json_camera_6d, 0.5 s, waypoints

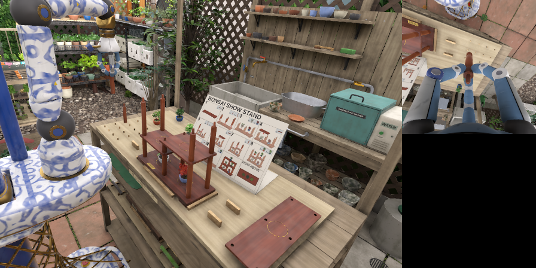R -396 -269 1053, -7 88 47, -48 -45 76, 13, tips 0 -15 145, 12 7 145, -12 7 146. Base. Camera 640, 8 -89 -46
{"arm": {"position": [-0.396, -0.269, 1.053], "rotation": [-0.874, 0.170, -0.455, -0.480, -0.445, 0.756], "gripper": 0.013, "thumb": [0.000, -0.015, 0.145], "index": [0.012, 0.007, 0.145], "middle": [-0.012, 0.007, 0.146]}, "base": [0.000, 0.000, 0.000]}

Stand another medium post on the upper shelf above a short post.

{"arm": {"position": [-0.273, -0.191, 0.906], "rotation": [-0.962, 0.056, -0.266, -0.262, -0.460, 0.849], "gripper": 0.000, "thumb": [0.000, -0.001, 0.139], "index": [-0.006, -0.004, 0.134], "middle": [0.006, -0.003, 0.134]}, "base": [0.000, 0.000, 0.000]}
